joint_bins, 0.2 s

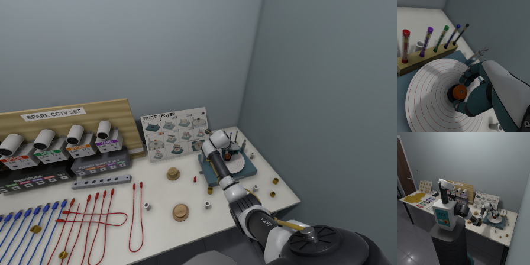R joints 27 16 73 -21 -87 69, 514 -457 109, 0 -1 -100, 24 -97 1, 39, tips 15 20 125, 24 74 125, 6 74 125, -10 40 66, -22 39 59. Torso joints 423. Base. Camera 71 -43 738, 70 -35 -62, -45 -89 0

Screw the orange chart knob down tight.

119 133 141 141 138 104 105 128 128 128 128 128 128 128 128 128 128 128 128 128 128 128 128 128 128 128
